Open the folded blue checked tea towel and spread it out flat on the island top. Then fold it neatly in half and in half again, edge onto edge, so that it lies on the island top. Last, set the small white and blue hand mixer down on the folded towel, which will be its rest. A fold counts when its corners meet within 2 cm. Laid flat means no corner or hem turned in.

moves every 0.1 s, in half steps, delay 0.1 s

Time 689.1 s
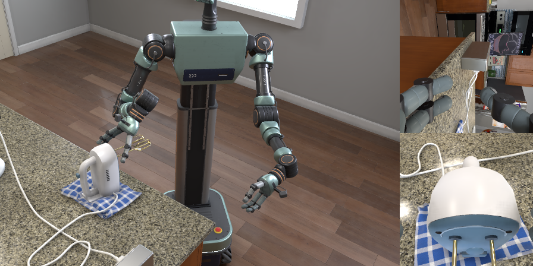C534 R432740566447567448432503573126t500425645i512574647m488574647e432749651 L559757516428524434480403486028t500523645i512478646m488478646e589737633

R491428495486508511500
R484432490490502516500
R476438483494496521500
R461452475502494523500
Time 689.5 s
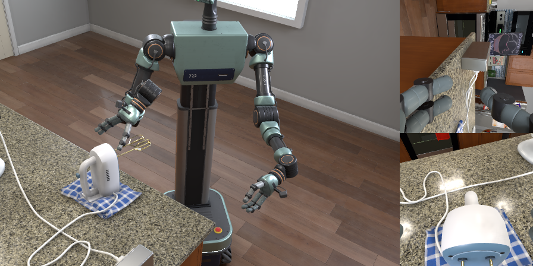C534 R430725564440556444434504575126t500425645i512574647m488574647e437749644 L559757516428524434480403486028t500523645i512478646m488478646e589736633

R448470470511494523500
R440478467514496520500
R440484467514500515500
R439486465513502509500
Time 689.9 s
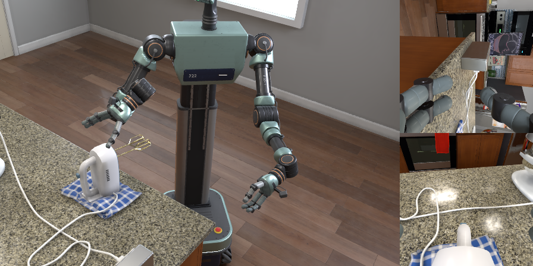C534 R420717557433550444432489572126t500425645i512574647m488574647e424740638 L559757516428524434480403486028t500523645i512478646m488478646e589737633

R440490467515502504500
R437492471517502498500
R436496473516502492500
R433496472516500488500
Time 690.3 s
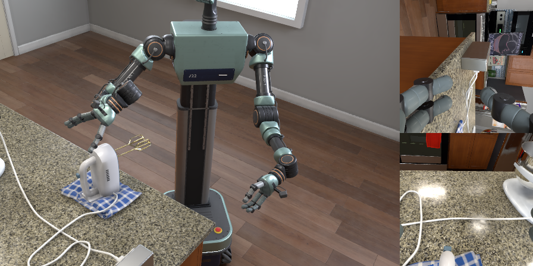C534 R406715549430553452434478571126t500425645i512574647m488574647e412728634 L559757516428524434480403486028t500523645i512478646m488478646e589737633

R433496472515498486500
R434496474513496485500
R435496476507494483500
R434496479505492482500
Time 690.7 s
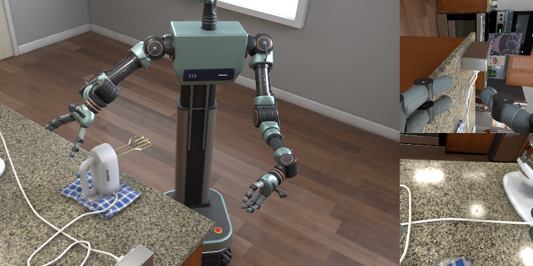C534 R391716543437565458431476568126t500425645i512574647m488574647e402715633 L559757516428524434480403486028t500523645i512478646m488478646e589737633

R435498480500494482500
R443500483498494483500
R455500486496496487500
R475498494497498493500
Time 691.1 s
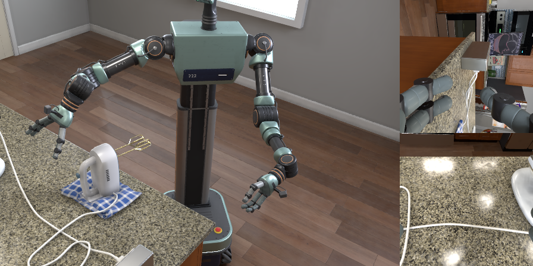C534 R378716538448574457425485565126t500425645i512574647m488574647e394703636 L559757516428524434480403486028t500523645i512478646m488478646e589737633

R494496501499498498500
hold
hold
hold
